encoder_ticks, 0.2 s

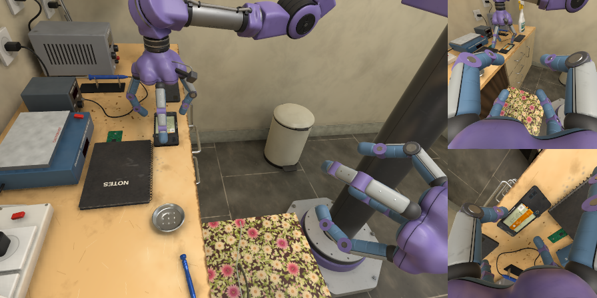R joints 38 13 61 53 -124 59, 686 -390 819, 0 0 -100, 92 -39 0, 86, tips 0 -53 179, 146 0 158, 0 53 179, -146 0 157. L joints 14 13 87 125 -114 93, 555 97 939, 0 -96 -28, -71 -20 68, 105, tips 0 63 179, 63 0 179, 0 -62 179, -62 0 179. Camera 903 209 1264, -44 -58 -68, -84 54 8
2483,2195,2739,2657,641,2724,86,0,-53,179,146,0,158,0,53,179,-146,0,157,2204,2195,3037,3469,745,3106,105,0,63,179,63,0,179,0,-62,179,-62,0,179

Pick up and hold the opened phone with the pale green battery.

2479,2194,2733,2648,656,2709,87,0,-53,179,146,0,157,0,53,178,-146,0,157,2204,2195,3037,3469,745,3106,105,0,62,179,63,0,179,0,-62,179,-62,0,179
